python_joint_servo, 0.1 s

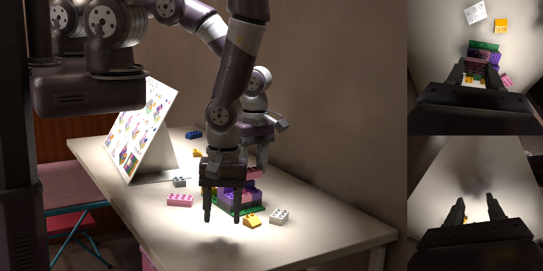R joints 47 38 48 108 0 -14 -104, 221 -361 68, 1 0 -100, -84 55 -1, 50. L joints -52 72 12 51 0 45 143, 384 -233 103, 0 0 -100, -100 0 0, 46. Torso joints 838. Base. Camera -232 -1086 481, 47 84 -27, 88 -48 2
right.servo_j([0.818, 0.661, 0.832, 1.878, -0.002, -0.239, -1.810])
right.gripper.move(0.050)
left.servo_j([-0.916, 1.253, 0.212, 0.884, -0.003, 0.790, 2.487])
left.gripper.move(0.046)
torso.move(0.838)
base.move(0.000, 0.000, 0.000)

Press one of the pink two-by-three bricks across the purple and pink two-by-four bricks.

right.servo_j([0.818, 0.661, 0.832, 1.878, -0.004, -0.239, -1.809])
left.servo_j([-0.924, 1.290, 0.193, 0.846, 0.004, 0.805, 2.517])
left.gripper.move(0.036)
